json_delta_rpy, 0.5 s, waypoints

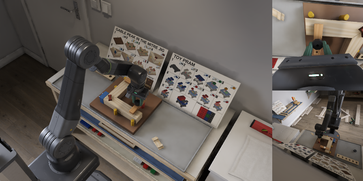R 527 -106 133, 0 0 -100, -15 99 0, 34. Base. Camera -173 -611 1226, 53 39 -75, 59 -80 0

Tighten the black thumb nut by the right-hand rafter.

{"arm": {"position": {"x": -0.8, "y": -0.8, "z": 0.9}, "rotation": {"roll": 0.0, "pitch": 0.1, "yaw": 16.7}, "grip": 0.42}, "base": {"forward": 0.0, "left": -0.1, "turn_left": 0.0}}
